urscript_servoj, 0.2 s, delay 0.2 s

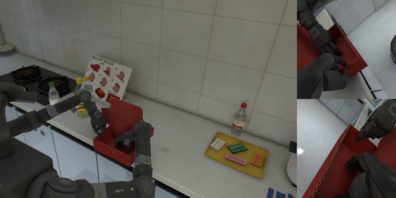R joints 61 25 -42 76 80 -84 -52, 552 -99 817, 1 1 -100, 7 100 2, 74, tips 14 1 124, 21 90 126, 4 90 125, -12 90 122, -28 92 108. L joints 73 21 -52 74 83 -90 -48, 546 77 865, 0 11 -99, 4 99 11, 0, tips 23 -64 110, 22 -92 126, 7 -44 71, -10 -41 63, -21 -39 57. Torso joints 218. Base. Camera -220 -642 1702, 76 40 -51, 49 -87 4
servoj([1.0720, 0.4311, -0.7407, 1.3342, 1.3931, -1.4633, -0.8994]) # right
rq_move(60) # right
set_thumb([0.014, 0.001, 0.124]) # right
set_index([0.021, 0.090, 0.126]) # right
set_middle([0.004, 0.090, 0.125]) # right
set_ring([-0.012, 0.090, 0.122]) # right
set_little([-0.028, 0.092, 0.108]) # right
servoj([1.2730, 0.3749, -0.9012, 1.2953, 1.4502, -1.5738, -0.8454]) # left
rq_move(255) # left
set_thumb([0.023, -0.064, 0.110]) # left
set_index([0.022, -0.092, 0.126]) # left
set_middle([0.007, -0.044, 0.071]) # left
set_ring([-0.010, -0.041, 0.063]) # left
set_little([-0.021, -0.039, 0.057]) # left
set_torso([0.218])
set_base([0.000, 0.000, 0.0000])

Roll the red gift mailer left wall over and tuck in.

servoj([1.0589, 0.4279, -0.7455, 1.3211, 1.3892, -1.4537, -0.9096]) # right
rq_move(106) # right
set_thumb([0.015, 0.011, 0.125]) # right
set_index([0.021, 0.089, 0.126]) # right
set_middle([0.003, 0.093, 0.126]) # right
set_little([-0.028, 0.092, 0.109]) # right
servoj([1.2793, 0.3689, -0.9034, 1.2932, 1.4493, -1.5755, -0.8390]) # left
set_thumb([0.019, -0.062, 0.111]) # left
set_index([0.019, -0.050, 0.120]) # left
set_middle([0.007, -0.044, 0.069]) # left
set_ring([-0.010, -0.041, 0.062]) # left
set_little([-0.021, -0.040, 0.055]) # left
set_base([0.000, 0.000, -0.0010])
